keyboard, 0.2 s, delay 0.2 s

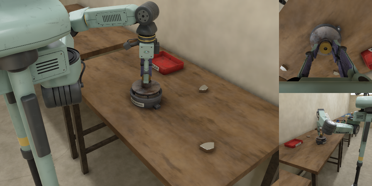R 28 529 925, 0 100 0, 3 0 100, 41. Base. Camera 1404, 0 55 83, 100 0 0

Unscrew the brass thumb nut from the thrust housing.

> x41
